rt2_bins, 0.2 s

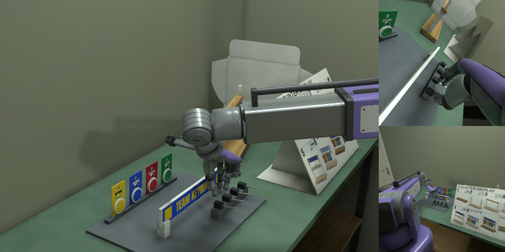R 614 249 92, -8 0 -100, 0 -100 0, 24, tips 15 28 122, 24 67 123, 6 67 123, -9 32 78, -18 33 70. Base. Camera 79 1247 697, 50 -79 -36, -84 -54 2

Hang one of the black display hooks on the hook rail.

0 126 128 116 128 128 128 189 128 128 128 128 128 128 128 128 128 128 128 128 128 128 128 128 128 128
